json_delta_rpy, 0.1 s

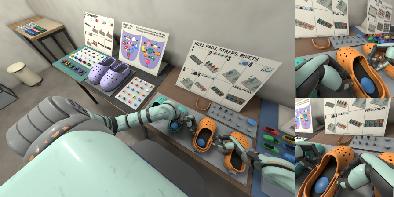R 352 -142 42, -30 74 -60, 95 15 -29, 2, tips 12 28 104, 13 49 106, 5 37 55. L 351 -46 42, -32 -74 -59, -94 17 29, 2, tips 13 -29 104, 13 -50 105, 5 -37 56. Base. Camera 93 41 594, 43 35 -83, 57 -82 -5

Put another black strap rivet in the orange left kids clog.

{"right": {"grip": 0.00, "thumb": {"thumb_x": -1.0, "thumb_y": -3.0, "thumb_z": 1.0}, "index": {"index_x": -1.0, "index_y": 3.0, "index_z": 1.0}}, "left": {"grip": 0.00, "thumb": {"thumb_x": -0.9, "thumb_y": 2.0, "thumb_z": 0.9}, "index": {"index_x": 0.0, "index_y": -2.1, "index_z": 1.0}}}
